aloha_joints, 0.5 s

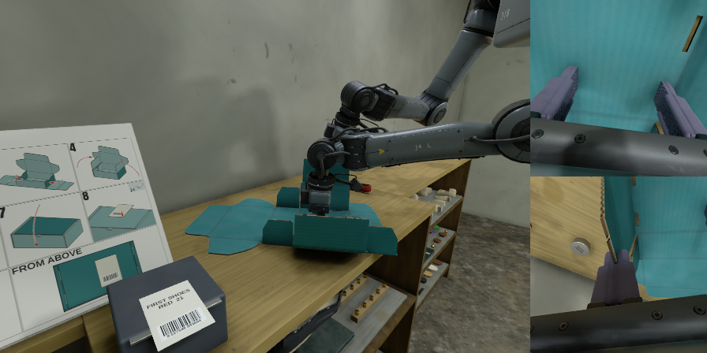R joints 19 14 -51 100 13 -97 29, 470 -69 162, 33 -18 -93, -11 97 -22, 3. L joints 11 -6 -18 72 18 -81 6, 479 112 15, 3 0 -100, -9 100 0, 90. Torso joints 717. Base. Camera 416 756 349, 29 -92 -28, -95 -30 -1
[0.184, -0.098, -0.313, 1.251, 0.318, -1.417, 0.101, 0.96, 0.326, 0.240, -0.899, 1.748, 0.222, -1.693, 0.505, 0.03, 0.717, 0.000, 0.000, 0.000]

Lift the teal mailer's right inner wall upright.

[0.169, -0.104, -0.296, 1.245, 0.307, -1.395, 0.092, 0.96, 0.137, 0.215, -0.618, 1.800, 0.192, -1.570, 0.317, 0.48, 0.717, 0.000, 0.000, 0.000]
